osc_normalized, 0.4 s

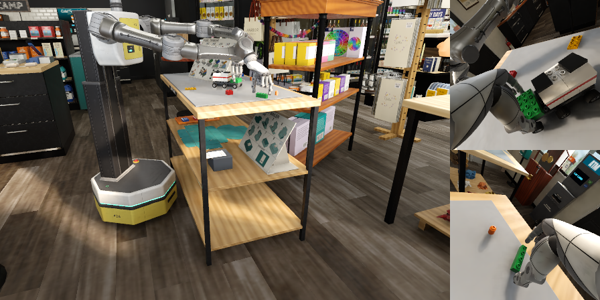R 895 -198 890, 0 0 -100, 84 -54 0, 51, tips 11 5 134, 17 97 135, 7 47 80, -11 44 71. L 725 60 907, -2 1 -100, 20 98 0, 40, tips 12 -12 133, 16 -88 135, 7 -48 68, -11 -46 60. Base. Camera 1002 -1631 1167, -19 90 -38, 98 20 -2

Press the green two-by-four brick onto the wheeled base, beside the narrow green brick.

[0.001, 0.000, -0.057, 0.000, 0.000, 0.000, 0.25, 0.011, 0.060, 0.000, 0.000, -0.063, 0.000, 0.000, 0.000, 0.000, 0.000, 0.000, 0.000, 0.000, -0.001, 0.014, -0.002, -0.001, -0.003, 0.17, -0.002, 0.027, 0.008, 0.000, -0.025, 0.000, 0.000, 0.000, 0.000, 0.000, 0.000, 0.000, 0.000, 0.000, 0.000]
